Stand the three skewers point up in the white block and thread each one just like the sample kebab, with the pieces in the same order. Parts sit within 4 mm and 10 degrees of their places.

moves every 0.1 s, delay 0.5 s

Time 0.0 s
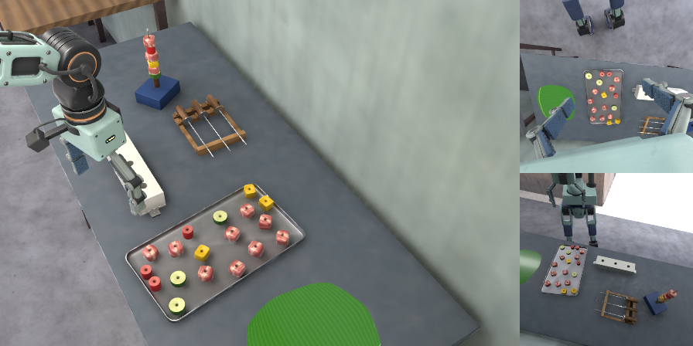C547 R433673404500600501421500562138e377575343

hold
B501501499
B502504497
B505509494
B508514490
B510518487
B512521484
B515524482
B517528479
B518530477
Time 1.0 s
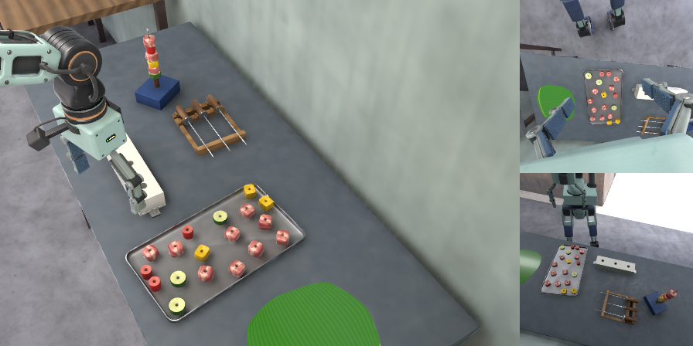C547 R433673405500600501422499563138e376575345

B520533475
B521535474
B521536473
B522536472
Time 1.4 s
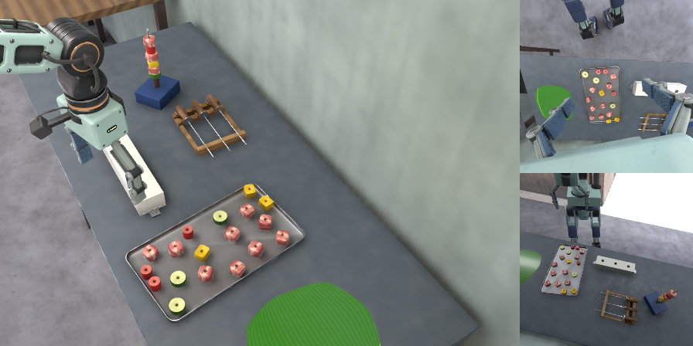C547 R433673411500600501425499566138e373575354

B523537472
B523537472
B522536473
B521535474
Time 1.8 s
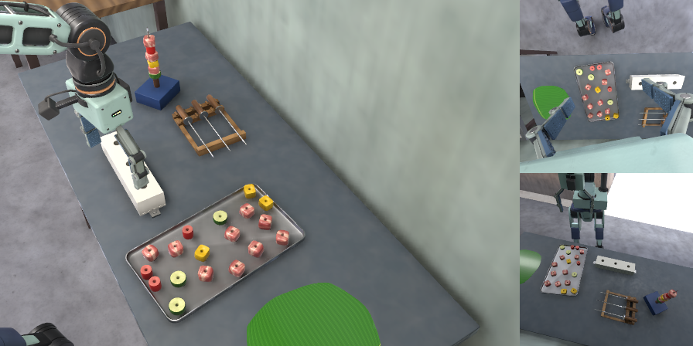C547 R434673421500600501430499571138e370575369

B520533475
B519531476
B517529478
B515525481
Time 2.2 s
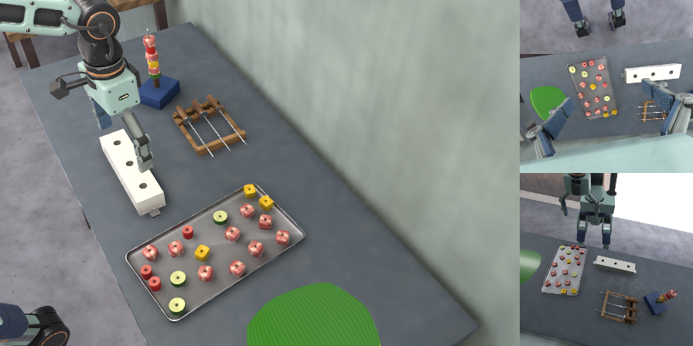C547 R436673433500600501436499577138e368575386

B513522484
B511519486
B508515489
B506510492
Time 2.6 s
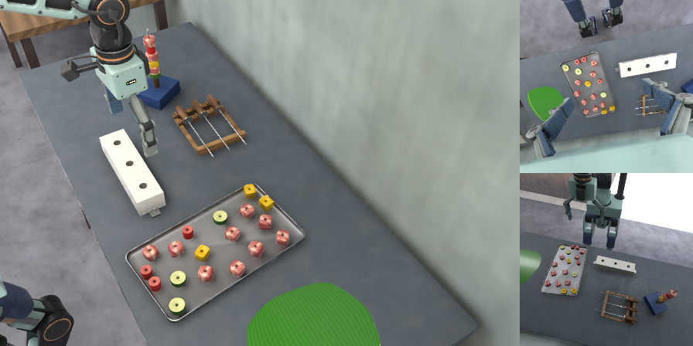C547 R438673443500600501443499582138e367575401

B503506496
hold
hold
hold
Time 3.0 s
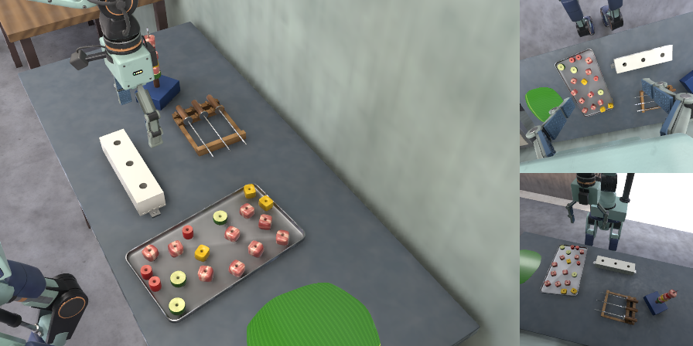C547 R440673450500600501447499585138e367575412

hold
hold
R501507509499505502460
R503514519498511504460
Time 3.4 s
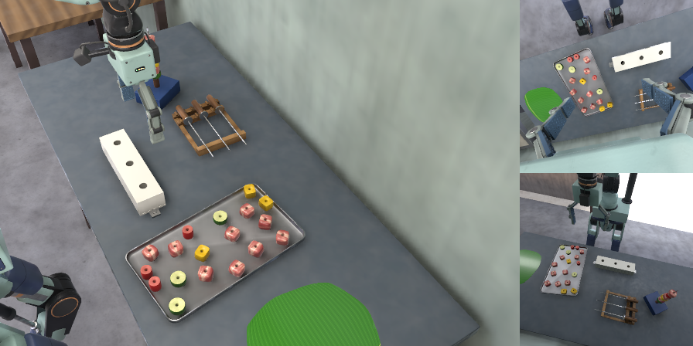C547 R440673452500600501448500586138e366575415

R505520526497515506460
R505521528497516506460
R505522529497517507460
R505523529498517507460
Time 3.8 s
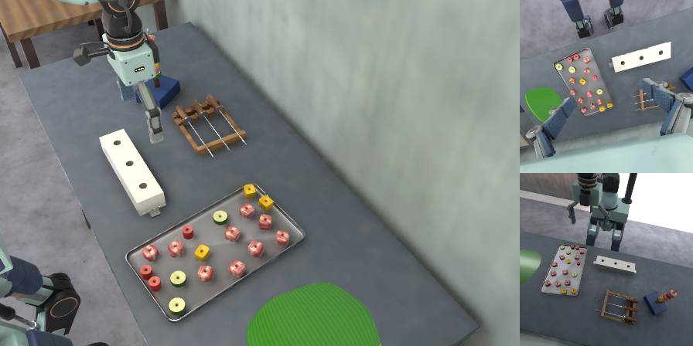C547 R440673451500600501448500586138e366575415

R506523529499517507460
R505522528500517507460
R505522529500517507465
R505523528501517507500
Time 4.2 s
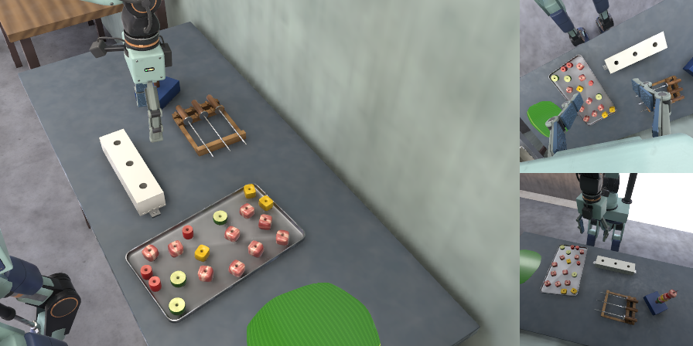C547 R442680461492600498467500594101e376579425

R505523528501517507500
R505522528502517506500
R505523529502517506500
R505522528503517507500
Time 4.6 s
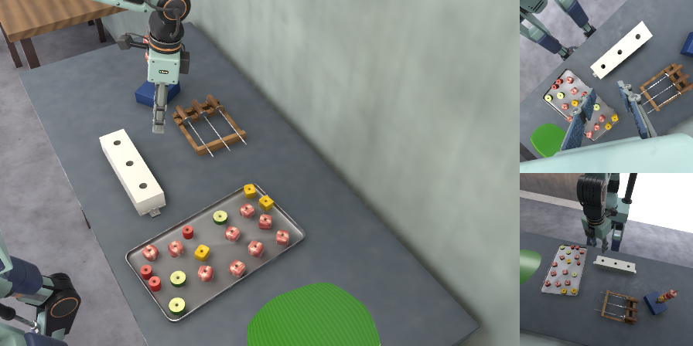C547 R444690474480598498492500600043e388587437

R504522527503517507500
R504522527504517506500
R504523529504518506500
R505522528505517506500
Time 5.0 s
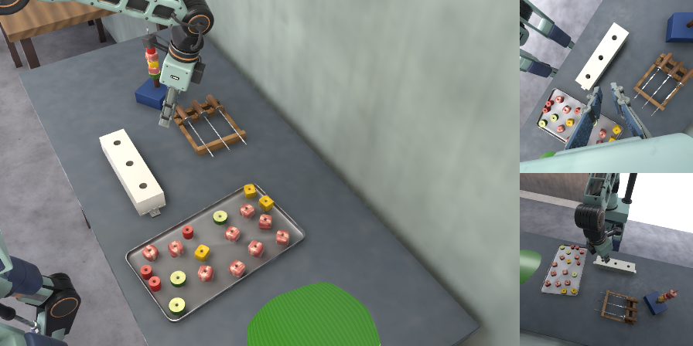C547 R446700487469595505518501598022e398597446

R505523528505517505500
R505523527505518505500
R504522527506518505500
R504522527506517504500
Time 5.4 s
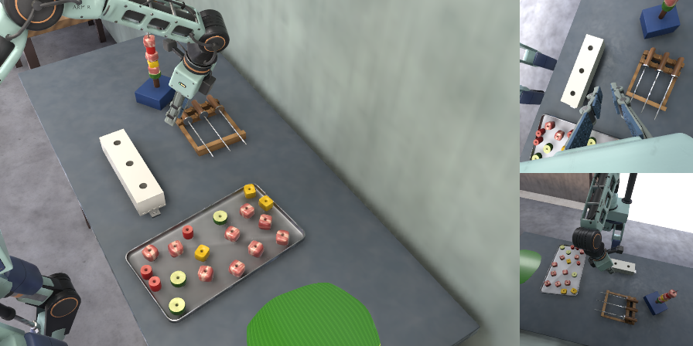C547 R448709499462591517543501590022e406607450

R504522527506517504500
R503521526507517504500
R502516519505513502500
R502511513504509501500
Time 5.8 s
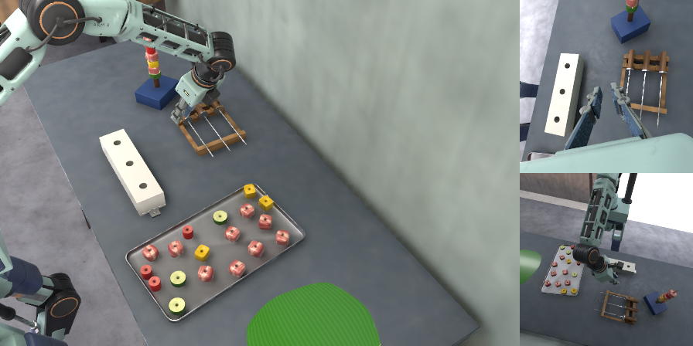C547 R450719512460586533565501576022e412616453

R501506508502505500500
hold
hold
hold
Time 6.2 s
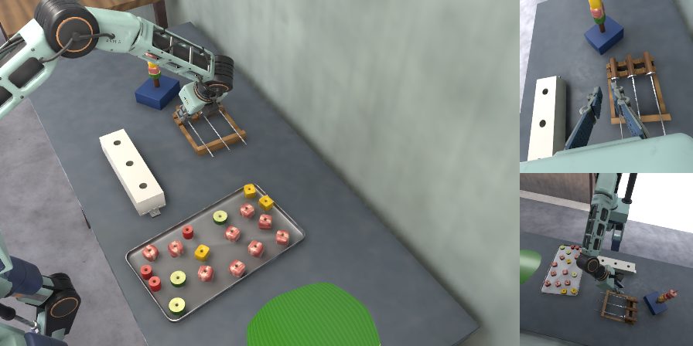C547 R452729524464579550582501557022e416622453

hold
R501510504501501500500
R502520508
R502524506
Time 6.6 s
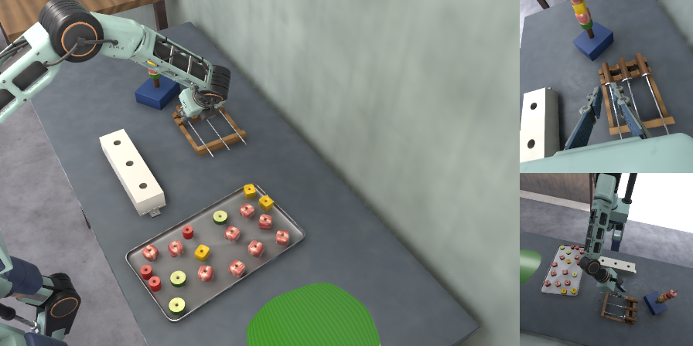C547 R452732528468577555587500550022e417624454

R501521503
R500517500
R501512500
hold
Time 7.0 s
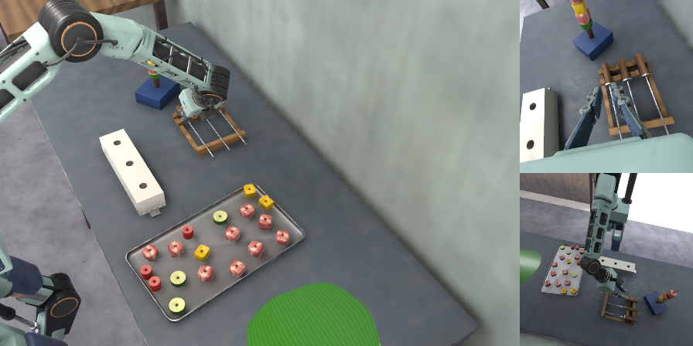C547 R452733528468577556587500550022e417625454

R500502500
hold
R499500500500500500478
hold
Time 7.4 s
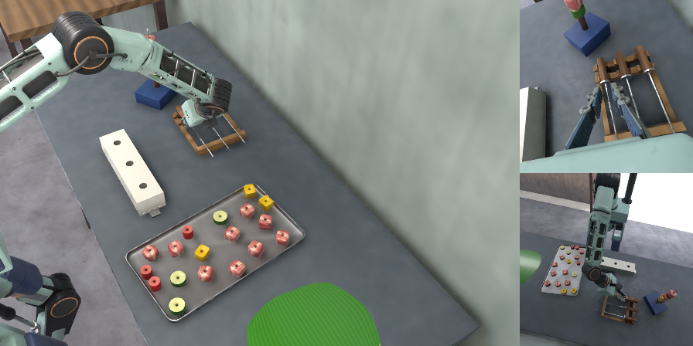C547 R453743530468576556587500550022e420632455

hold
hold
hold
hold
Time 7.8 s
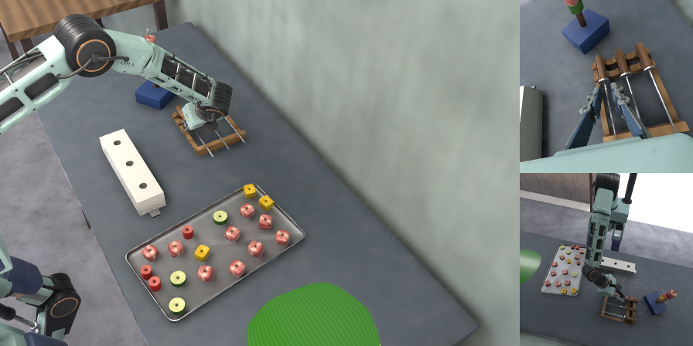C547 R453744530468576556587500549022e420633455

R500497500
R501483500e493488501
R500469498499500499500
R497465492495499497500
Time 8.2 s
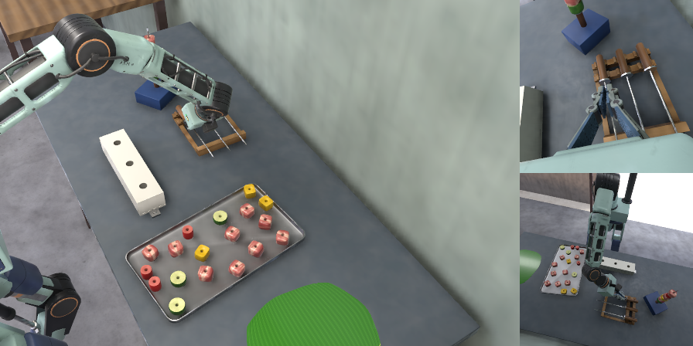C547 R453744530468576556587500549003e420633455

R493470486491499495500
R491478481487498493500
R490485477484497492500
R489488476483497491500
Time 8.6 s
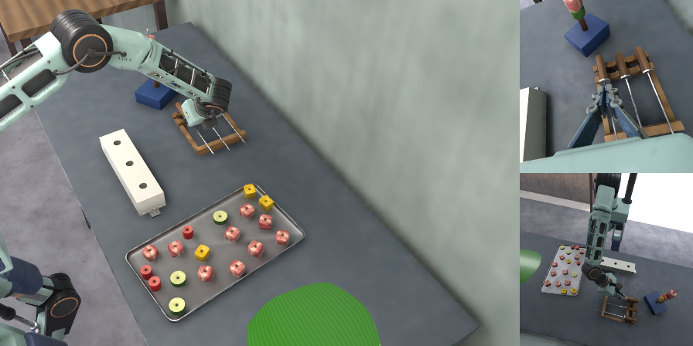C547 R453739530469577556587499549003e419631456

R488488476483498491500
R489488476483498490500
R489488475483498490500
R488488475483497490500
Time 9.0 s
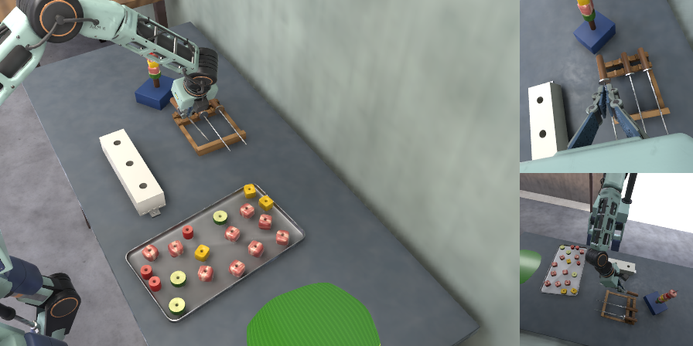C547 R450728523475586544586499551003e409616456

R489488476483497490500
R489488476483498490500
R489489476484498490500
R488489475484498489500
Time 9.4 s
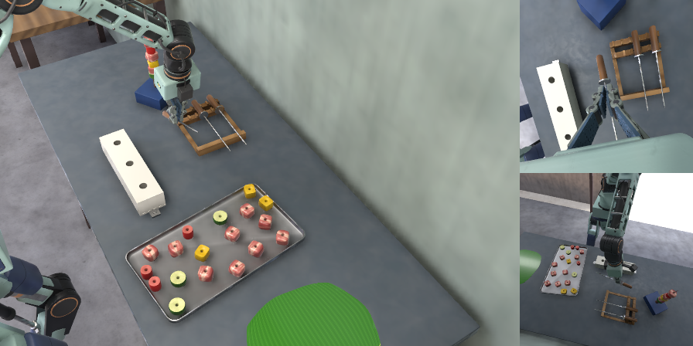C547 R445723512488597521584499554003e394606460

R488489475483498489500
R488489475483498489500
R489489476483498489500
R488489475484498488500
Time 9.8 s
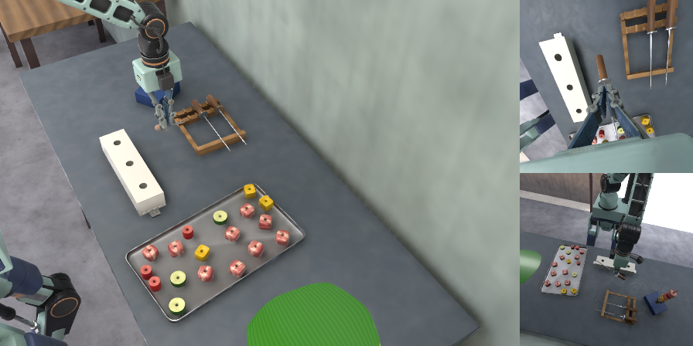C547 R440718502502600498583500556003e379600464

R488490476484498488500
R488492476484498488500
R489496476484498488500
R489502477484498489500
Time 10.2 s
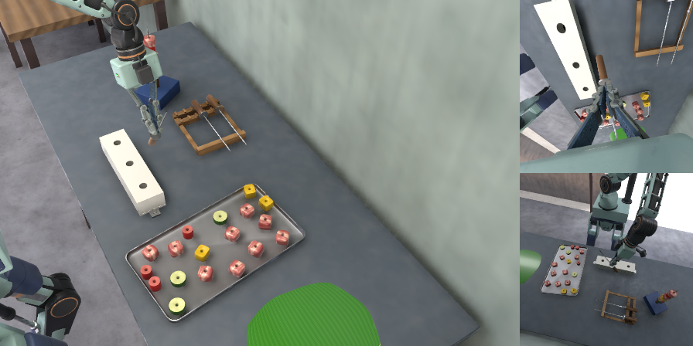C547 R435713491519595476581499559003e364598466

R490507479485498489500
R493509485489498491500
R495507490493499494500
R497505494496500497500
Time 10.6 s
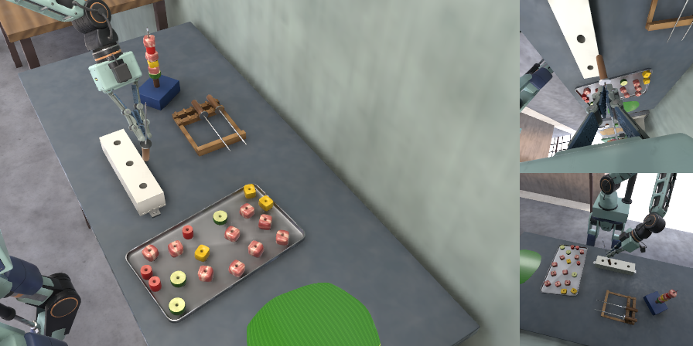C547 R429710480535583456579499562003e348600470

hold
R500501499
hold
hold
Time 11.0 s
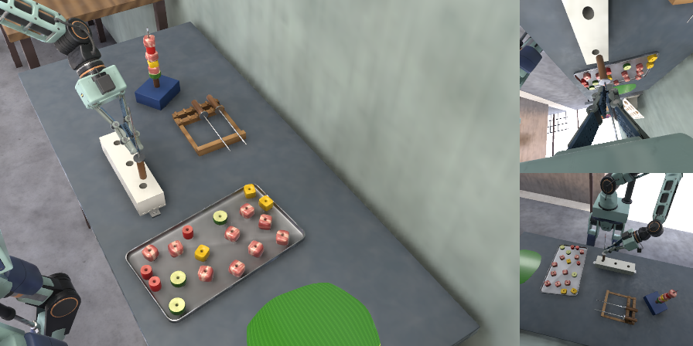C547 R426713472548567443577499564003e335610476

hold
hold
R500501500
R499503501
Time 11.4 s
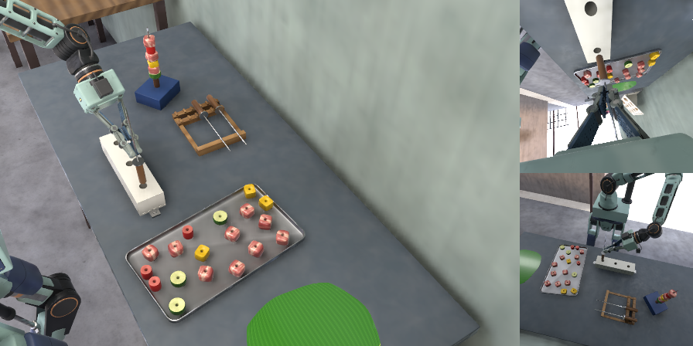C547 R425713470549565442577499564003e333613477

R499505501
R500506500
R500506500
R500505500500499501500
R500505501
R500505500
R500506500
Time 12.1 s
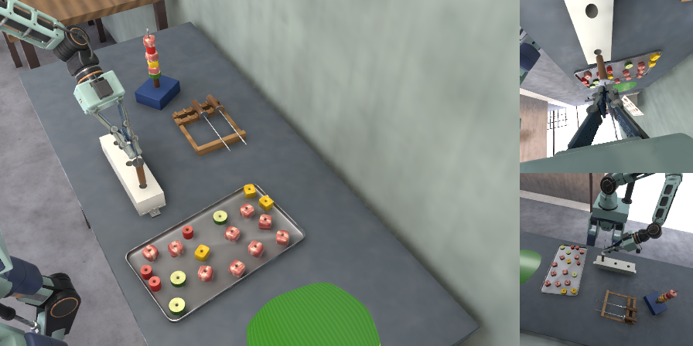C547 R425715471549565442577500564003e333614478

R500506500
R500505500
R500505500
R500505500
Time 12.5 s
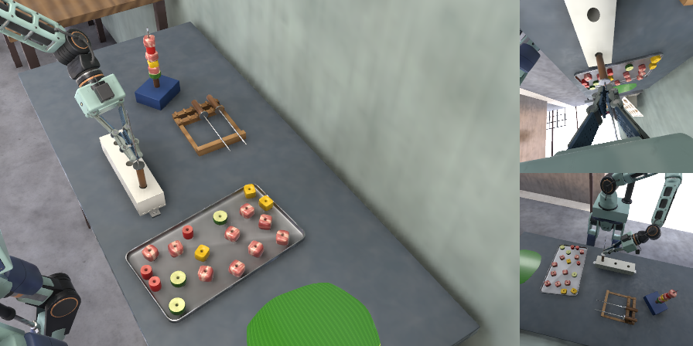C547 R425717471549565442576500565003e333615479

R500506500
R500506500
R500505500
R500505500
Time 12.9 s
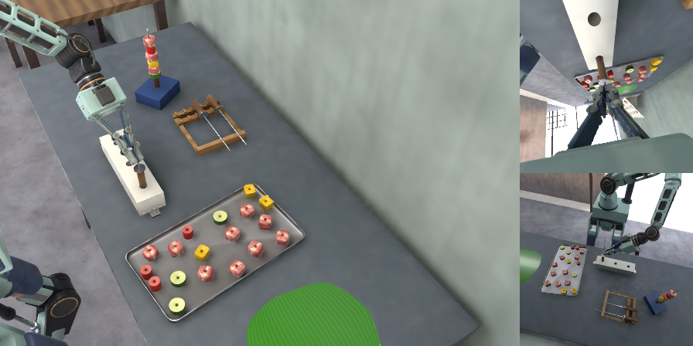C547 R425720471549565442576500565003e334616480

R500505500
R500505500
R500506500
R500506500
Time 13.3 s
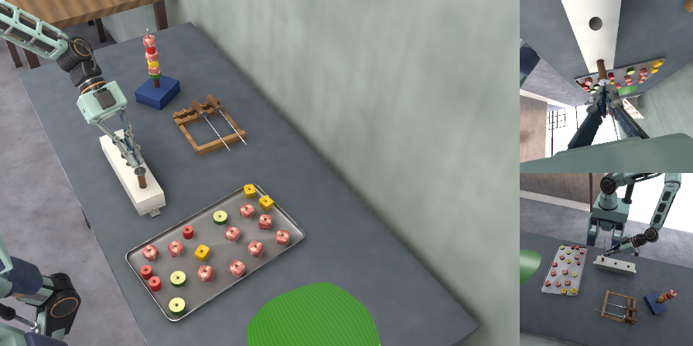C547 R425722471549565442576500565003e334618481

R500505500
R500505500
R500506500
R500506500
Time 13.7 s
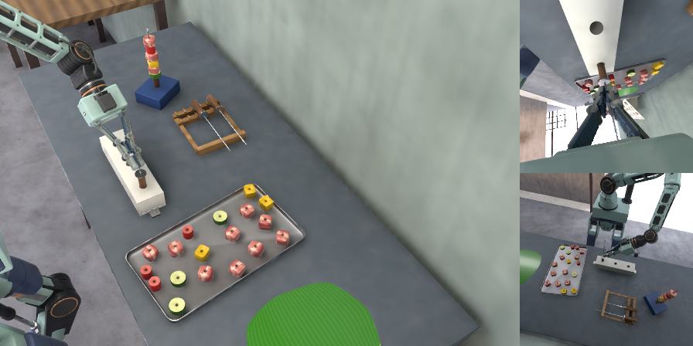C547 R425724471549565442576500565003e334620482

R500505499
R500505499
R500505500
R500500500
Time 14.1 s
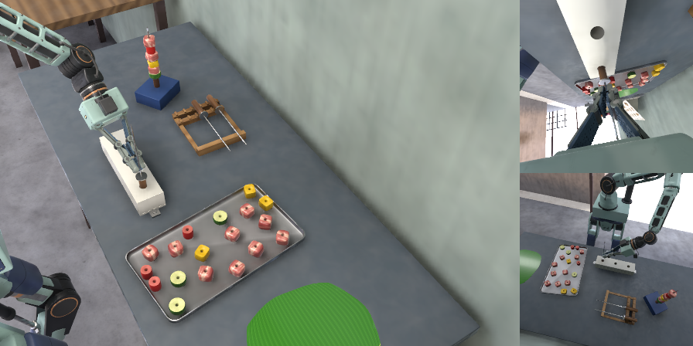C547 R425727471549565442576500565003e334621483

hold
hold
hold
hold
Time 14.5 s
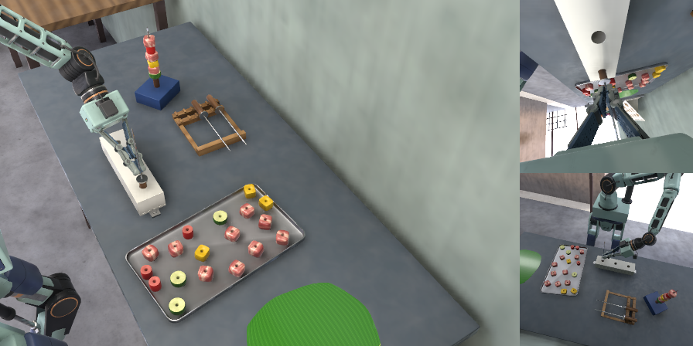C547 R425729471549565442576500565003e334623484

hold
R500500500500500500518
hold
R500500499
